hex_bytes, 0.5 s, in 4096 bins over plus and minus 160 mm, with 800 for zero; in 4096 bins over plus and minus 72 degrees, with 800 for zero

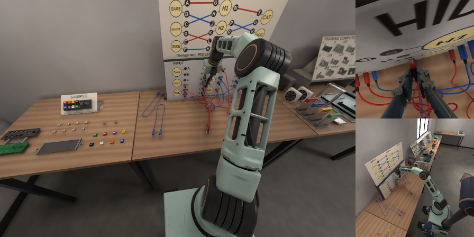R 193 446 737, -5 96 29, 99 1 14, 13. Base. Head -7 47. Camera 592, 0 73 68, 100 0 0

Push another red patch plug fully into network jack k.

8797FC828800800800FFF7FB8007FF800800
